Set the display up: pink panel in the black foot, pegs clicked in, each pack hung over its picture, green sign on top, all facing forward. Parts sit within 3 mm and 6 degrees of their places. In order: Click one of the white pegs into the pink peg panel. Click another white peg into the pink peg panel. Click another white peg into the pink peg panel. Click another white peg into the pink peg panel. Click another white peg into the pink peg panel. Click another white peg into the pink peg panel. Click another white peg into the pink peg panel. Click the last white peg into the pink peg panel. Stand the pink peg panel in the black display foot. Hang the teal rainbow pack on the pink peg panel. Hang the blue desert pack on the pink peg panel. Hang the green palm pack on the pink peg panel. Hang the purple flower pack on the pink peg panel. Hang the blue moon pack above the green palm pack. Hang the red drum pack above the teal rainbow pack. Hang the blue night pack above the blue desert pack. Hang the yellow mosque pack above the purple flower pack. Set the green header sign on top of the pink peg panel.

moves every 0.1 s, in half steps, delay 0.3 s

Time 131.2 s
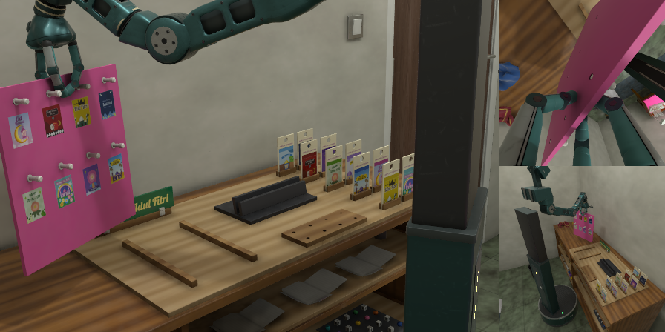C518 R401559568516597481587477456001t500484649i504502650m495503651e462533555

B500500548
B500500555
R502494498 B500500562
R502494498 B500500568
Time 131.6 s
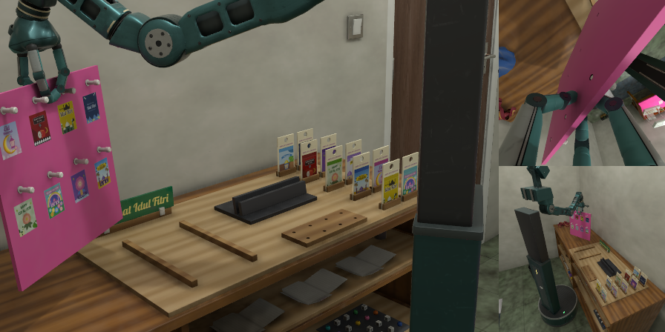C518 R398559555518597483590477463001t500484649i504502650m495503651e460533546

B500500574
B500500578
B500500580
B500500582
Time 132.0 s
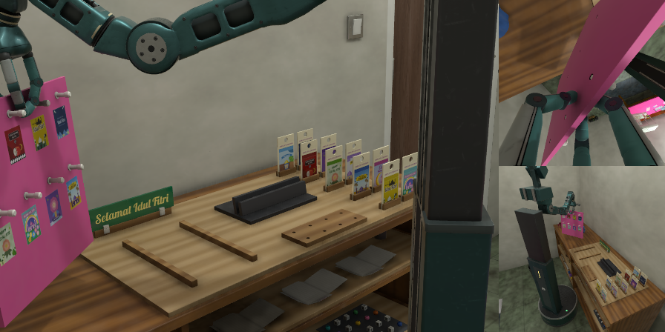C518 R395559525521597486595477479001t500484649i504502650m495503651e457533529

R504494500500498500500 B500500583
B500500584
B500500583
B500500581
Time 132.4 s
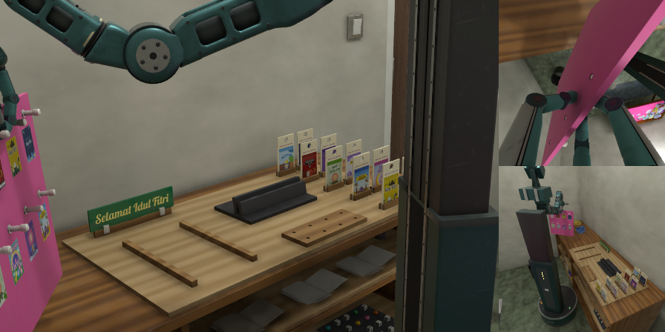C518 R399559487523597492597477502001t500484649i504502650m495503651e459533505

B500500578
B500500573
B500500568
R500494502 B500500562
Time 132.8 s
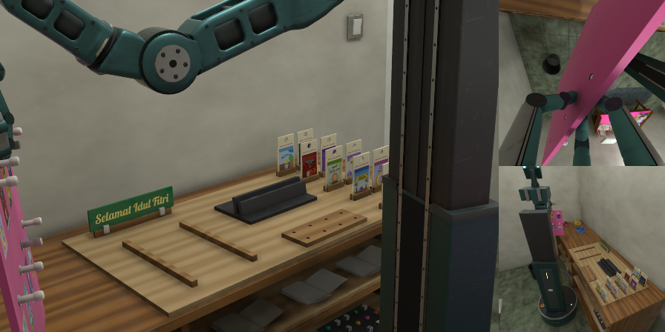C518 R416559446525597499593477529001t500484649i504502650m495503651e466533482

R500494504 B500500556
B500500548
B500500540
R498494504500502500500 B500500532
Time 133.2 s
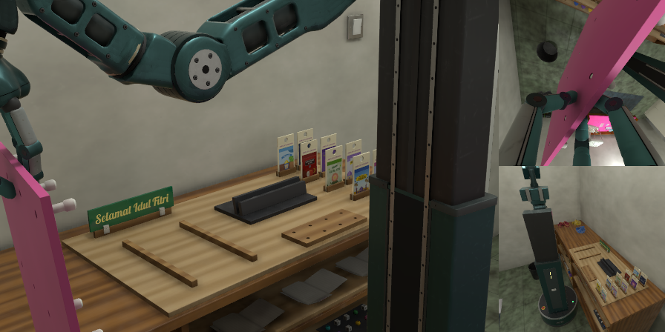C518 R434559420524597503585477547001t500484649i504502650m495503651e477533464

B500500523
B500500513
R498494504 B499500505
B493500500
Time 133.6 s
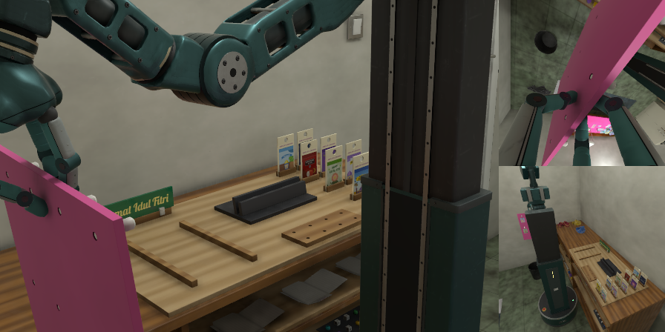C518 R445559408524597506580477555001t500484649i504502650m495503651e485533455

B483500499
B472500499
B462500500
B452500500
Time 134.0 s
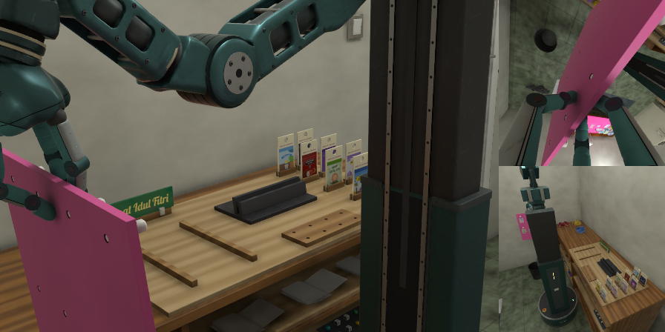C518 R448559405524597506579477557001t500484649i504502650m495503651e487533454

B445500500
B439500500
B435500501
B432500501
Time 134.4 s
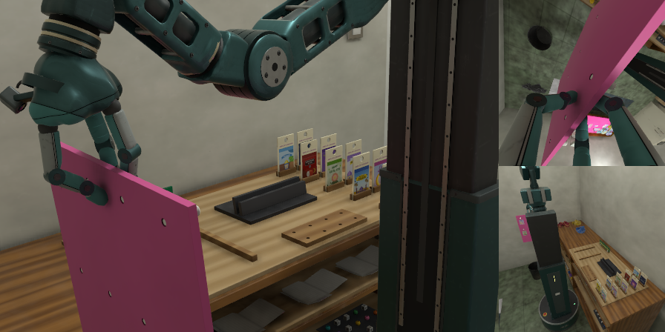C518 R462559417524597506579477557001t500484649i504502650m495503651e499533463

R502494504 B431500500
B431500500
B434500500
B439500500
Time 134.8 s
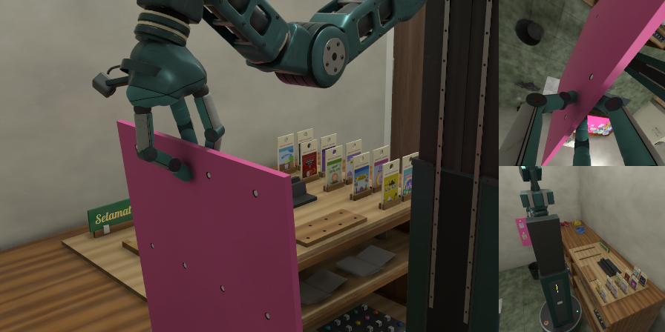C518 R484559435524597506579477557001t500484649i504502650m495503651e520533480

B445500500
B453500500
B462500500
B472500500
